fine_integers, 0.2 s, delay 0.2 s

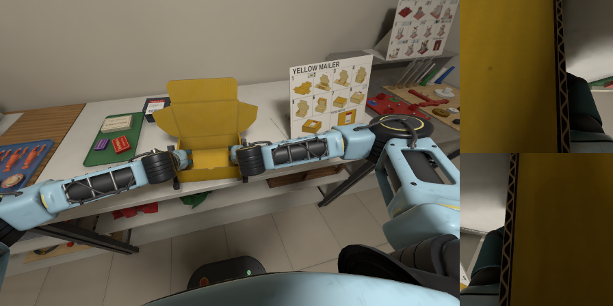R 503 -125 41, 72 -7 -69, 11 99 0, 5, tips 19 -14 130, 19 7 128, -19 8 129, -19 -13 130. L 519 104 38, 70 -5 -71, 4 100 -3, 5, tips 18 14 129, 19 -7 128, -19 -9 128, -19 13 129. Base. Head -10 50. Camera 126 -15 503, 63 -11 -77, -18 -98 0
50308,-12472,4103,1251,23363,-500,480,1850,-1374,12955,1857,726,12752,-1857,803,12929,-1857,-1264,12990,51863,10389,3796,321,23645,-567,515,1829,1426,12939,1857,-710,12762,-1857,-866,12837,-1857,1255,12912,0,0,0,-1817,8785

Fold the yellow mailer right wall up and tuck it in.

50365,-12366,2503,1233,23363,-504,0,1850,-974,12855,1857,626,12752,-1857,102,12625,-1857,-489,12694,52024,10469,3219,302,23335,-576,0,1828,1134,12864,1857,-649,12702,-1857,-466,12637,-1857,770,12726,-14,4,2,-1813,8785
